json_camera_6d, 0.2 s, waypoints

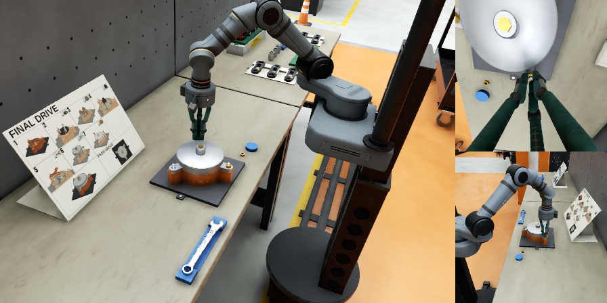R -105 -57 1308, -8 81 58, -86 23 -45, 14. Base. Camera 818, 8 -81 -58
{"arm": {"position": [-0.105, -0.057, 1.308], "rotation": [0.502, 0.536, -0.679, -0.861, 0.233, -0.452], "gripper": 0.014}, "base": [0.000, 0.000, 0.000]}

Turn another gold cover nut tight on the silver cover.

{"arm": {"position": [-0.104, -0.053, 1.312], "rotation": [-0.001, 0.582, -0.813, -0.997, -0.064, -0.045], "gripper": 0.014}, "base": [0.000, 0.000, 0.000]}
